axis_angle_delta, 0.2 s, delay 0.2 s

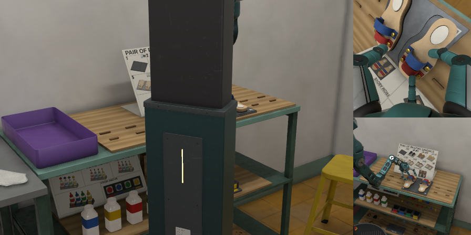R 518 225 89, 46 -22 -86, -77 37 -51, 93, tips 0 -66 151, 41 24 148, -44 26 147. Base. Camera -1228 -475 636, 86 40 -32, 42 -91 -1

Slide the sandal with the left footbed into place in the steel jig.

position: 0.0 0.0 0.0; gripper: 10.9; thumb: 0.0 -0.6 0.1; index: 0.8 0.5 0.3; middle: -0.9 0.5 0.4
base: 0.0 0.0 0.0
